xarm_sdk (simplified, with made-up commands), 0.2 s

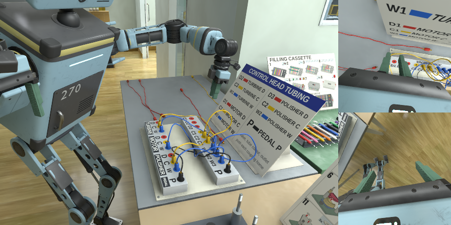R 299 -381 311, 0 0 -100, 0 -100 0, 110. L 567 306 143, -13 -7 -99, 53 -85 -1, 23. Base. Camera 707 -600 525, -32 82 -47, 93 37 1
right.set_servo_cartesian([299.2, -381.4, 311.1, -179.9, -0.1, 0.0])
right.set_gripper_position(850)
left.set_servo_cartesian([567.0, 306.1, 143.4, -179.6, 8.4, 31.8])
left.set_gripper_position(175)
base.move(0.0, 0.0, 0.0)

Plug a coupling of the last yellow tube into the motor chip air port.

right.set_servo_cartesian([299.1, -381.5, 310.9, -179.9, -0.1, 0.0])
left.set_servo_cartesian([567.2, 338.5, 140.3, -179.9, 15.9, 46.8])
base.move(0.0, -0.1, 0.0)
